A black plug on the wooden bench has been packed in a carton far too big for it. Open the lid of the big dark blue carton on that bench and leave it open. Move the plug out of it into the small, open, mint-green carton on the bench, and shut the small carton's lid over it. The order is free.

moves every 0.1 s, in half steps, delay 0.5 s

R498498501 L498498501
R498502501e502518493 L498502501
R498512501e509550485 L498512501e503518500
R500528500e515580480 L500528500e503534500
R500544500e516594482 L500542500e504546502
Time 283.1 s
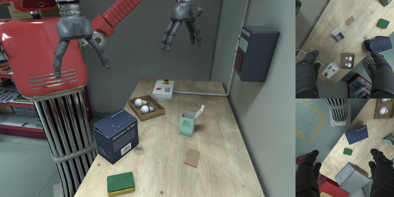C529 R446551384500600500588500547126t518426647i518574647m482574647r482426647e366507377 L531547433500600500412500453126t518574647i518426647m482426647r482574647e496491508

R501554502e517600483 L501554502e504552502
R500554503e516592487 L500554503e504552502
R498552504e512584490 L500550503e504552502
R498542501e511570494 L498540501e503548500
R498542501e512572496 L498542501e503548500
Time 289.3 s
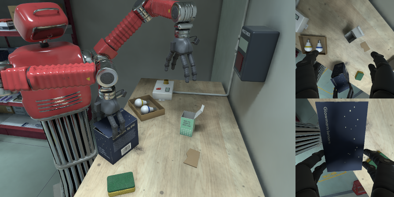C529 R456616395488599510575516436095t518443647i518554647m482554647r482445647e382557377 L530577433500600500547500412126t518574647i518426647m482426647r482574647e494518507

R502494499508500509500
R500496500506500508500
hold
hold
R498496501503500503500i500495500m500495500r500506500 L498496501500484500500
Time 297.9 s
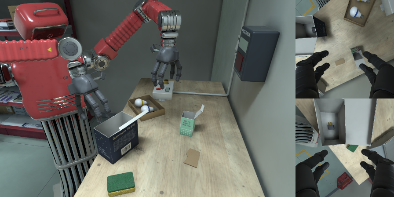C529 R447595381523595481573470439084t518450647i518550647m482550647r482449646e357537369 L514584426499600501571500570085t518553647i518453647m482453647r482547647e495519506

R459482456 L417532467503500503500t500491500i500503500m500503500r500496500e502504452
R485490484 L417532467i500502500m500502500r500498500e504508448
L421538469501500504500t500495500e507516445
R501496502 L425540471t500499500i500502500m500502500r500498500e501510445
L432544473t500495499i500507498m500507498r500493498e500514446
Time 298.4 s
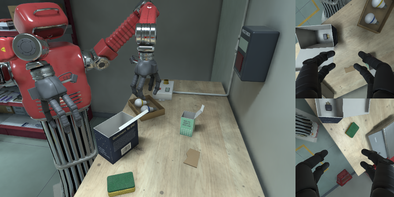C529 R430588361523595481573470438084t518450647i518550647m482550647r482449646e337537362 L492593417497600503571500570055t518540647i518469647m482469647r482531647e496519498

L441548478t500498500i500500499m500500499r500500499e505522449
R500498503 L449554482t500497500i500499500m500499500r500502500e504524451
L456552484e503522453
L471534490e503518469
hold
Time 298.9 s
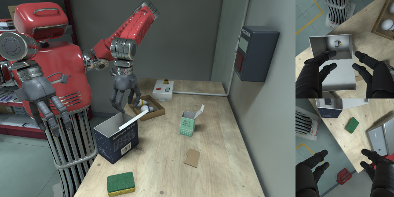C529 R427587357523595481573470439084t518450647i518550647m482550647r482449646e332538361 L472603409495600505571500570045t518532647i518471647m482471647r482528647e496521484

hold
hold
hold
hold
L499522498
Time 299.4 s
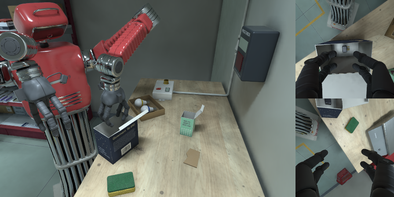C529 R426587357523595481573470438084t518450647i518550647m482550647r482449646e332538361 L461615404495600505571500570041t518529647i518472647m482472647r482529647e496525471

L499548498
L499568498
L499574498e508528468
L498578501e508534465
L498580504e509538467
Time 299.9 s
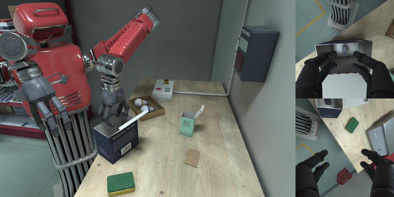C529 R426587357523595481573470438084t518450647i518550647m482550647r482449646e332538361 L461615404495600504571501570041t518529647i518472647m482472647r482529647e496526472

L500580503e510542468
L498574501e513546471
L498546501e512536483
Le505514493
hold
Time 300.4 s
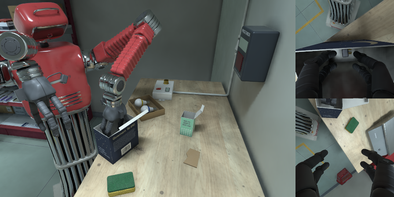C529 R427587357523595481573470438084t518450647i518550647m482550647r482449646e332538361 L461634404495600505571500570041t518529647i518472647m482472647r482529647e497532464

hold
L498508501t500498500i500502500m500502500r500498500
L500516500t500494500i500505500m500505500r500495500
L500512503t500491500i500508500m500508500r500492500
Lt500490500i500511500m500511500r500489500e504508502
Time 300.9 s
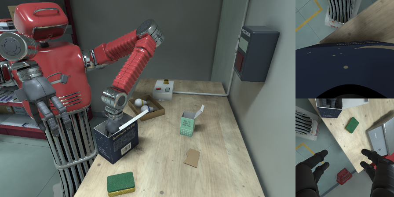C529 R427587357523595481573470438084t518450647i518550647m482550647r482449646e332538361 L461647404495600505571501570041t518529647i518472647m482472647r482529647e500540458

Lt500495500i500505500m500505500r500490500
Lt500495500i500505500m500505500r500495500
Lt500498499i500504499m500503499r500497499
Lt500493497i500510496m500510496r500491496
L500498500t500490496i500516494m500515494r500485494
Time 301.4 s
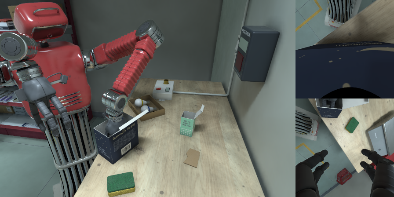C529 R427587357523595481573470438084t518450647i518550647m482550647r482449646e332538361 L461649404495600505571501570029t518522647i518477647m482477647r482524647e500541457

Lt500493497i500512496m500512496r500487495
hold
Li500506498m500512496
hold
hold
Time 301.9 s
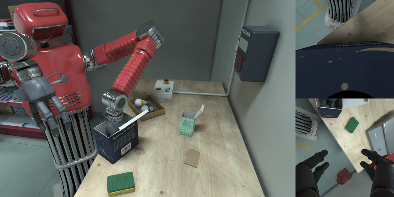C529 R426587357523595481573470438084t518450647i518550647m482550647r482449646e332538361 L461649404495600505571501570019t518517646i518481646m482482646r482519647e500542458

L498472501
L498444501
L498408501
L500382503e498456548
L498364501e496456552
L503370503500504500500t500494498i500507498m500514495r500485495e492460548
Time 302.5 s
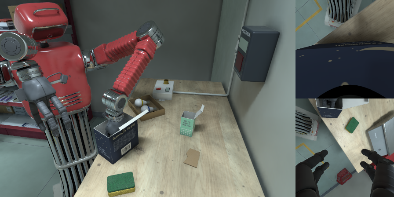C529 R427587357523595481573470438084t518450647i518550647m482550647r482449646e332538361 L461649404495600505571501570013t518515645i518485645m482482646r482519646e500542458

L512378506502514499500t500493498i500509497m500516494r500484494e493466545
L530390512500526497500t500492497i500511496m500518493r500482493e501478546
L559428522499538496500e517502553
L588464532499544496500i500510496m500517493e531522560
L610490540499546496500i500508497m500517494e536538566
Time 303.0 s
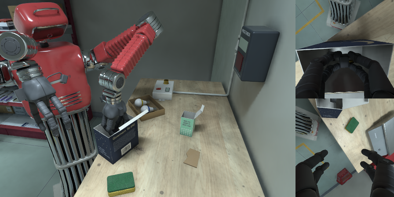C529 R427587357523595481573470438084t518450647i518550647m482550647r482449646e332538361 L461625404495600504571501570013t518515645i518485645m482482646r482519646e499532468

L621496541498548494500e537544571
L623500544498548494500e534548570
L623498544499548493500e529548567
L625498545499548493500e523548564
L626498544498548491500e518548560
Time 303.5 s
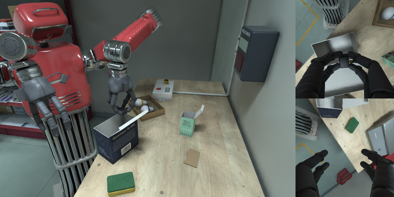C529 R426587357523595481573470438084t518450647i518550647m482550647r482449646e332538361 L472603408498600504586500550011t519514645i518487645m482482646r482518646e502529481

L626498544497548493500
L623500544498546494500
L617502542499546493500
L604510536499546493500
L578528527498534494500
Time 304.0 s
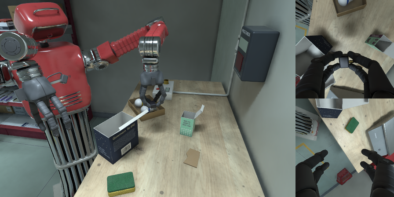C529 R426587357523595481573470438084t518450647i518550647m482550647r482449646e332538361 L504603419503600502599496510011t519514645i518487645m482482646r482518646e510542499

L551548518499520496500
L526566510500512497500e508534509
L508570504500508497500t500497499i500502499m500513495r500487495
L498548501499504498500
Li500503499m500514495r500486495
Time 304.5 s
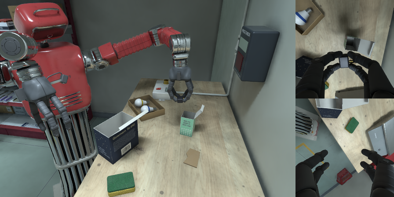C529 R427587357523595481573470438084t518450647i518550647m482550647r482449646e332538361 L535604429508600497595492469011t519514645i518487645m482482646r482518646e513551511

L498498501r500487495
L498496501
L498500501
L498512504501500502500
L497526505501498502500
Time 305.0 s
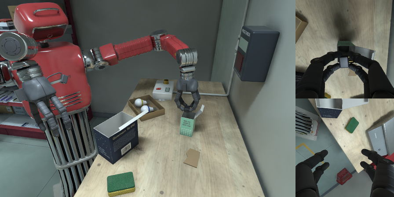C529 R427587357523595481573470438084t518450647i518550647m482550647r482449646e332538361 L542619431509600496590490458012t519514645i518486645m482481646r482518646e514558513

L498526504501498502500
L500516503i500503499
hold
L498500501m500515494
hold
